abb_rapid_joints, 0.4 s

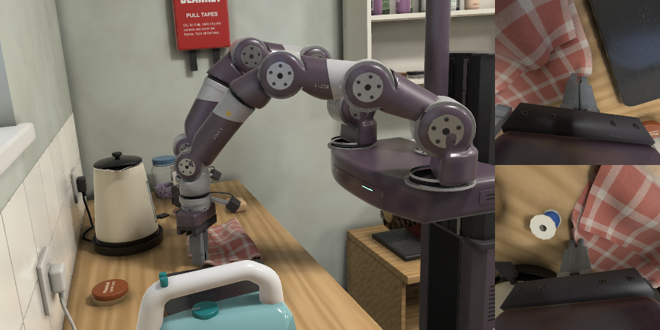R joints 2 44 23 81 0 32 -44, 503 -207 14, 0 0 -100, -66 75 0, 2. L joints -26 58 10 71 0 41 -12, 514 -34 14, 1 0 -100, 62 78 1, 5. Torso joints 780. Base. Camera 624 969 478, -22 -94 -25, -97 24 -7
T_ROB_R: MoveAbsJ [2.2,43.9,22.5,81.5,-0.1,32.2,-43.5], vmax, fine, tool0;
T_ROB_R: g_MoveTo 2.5;
T_ROB_L: MoveAbsJ [-26.3,57.9,9.6,70.5,-0.3,41.2,-11.9], vmax, fine, tool0;
T_ROB_L: g_MoveTo 5.5;
Set_torso [779.7];
Set_base [0.0,0.0,0.0];

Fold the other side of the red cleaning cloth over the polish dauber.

T_ROB_R: MoveAbsJ [2.4,36.4,23.1,87.5,0.1,33.3,-49.8], vmax, fine, tool0;
T_ROB_R: g_MoveTo 1.8;
T_ROB_L: MoveAbsJ [-26.6,48.7,11.0,78.4,0.1,41.4,-18.1], vmax, fine, tool0;
T_ROB_L: g_MoveTo 0.0;
Set_base [-0.1,0.0,0.0];
